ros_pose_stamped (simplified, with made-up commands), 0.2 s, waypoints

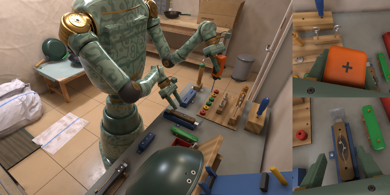R 393 59 112, 68 0 -74, 2 -100 2, 55. L 527 235 301, 60 -23 -77, -35 -94 1, 42. Base. Camera 667 -634 700, -46 66 -60, 82 57 0
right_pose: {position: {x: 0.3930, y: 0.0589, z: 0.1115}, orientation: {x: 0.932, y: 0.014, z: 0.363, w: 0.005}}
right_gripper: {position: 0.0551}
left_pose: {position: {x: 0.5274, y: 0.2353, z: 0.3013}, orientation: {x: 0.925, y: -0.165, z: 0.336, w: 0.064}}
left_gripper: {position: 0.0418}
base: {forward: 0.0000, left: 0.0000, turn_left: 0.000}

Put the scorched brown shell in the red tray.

right_pose: {position: {x: 0.4122, y: 0.0582, z: 0.0939}, orientation: {x: 0.951, y: 0.007, z: 0.309, w: 0.010}}
right_gripper: {position: 0.0501}
left_pose: {position: {x: 0.5272, y: 0.2352, z: 0.3021}, orientation: {x: 0.925, y: -0.165, z: 0.336, w: 0.064}}
left_gripper: {position: 0.0318}
base: {forward: 0.0000, left: 0.0001, turn_left: 0.000}
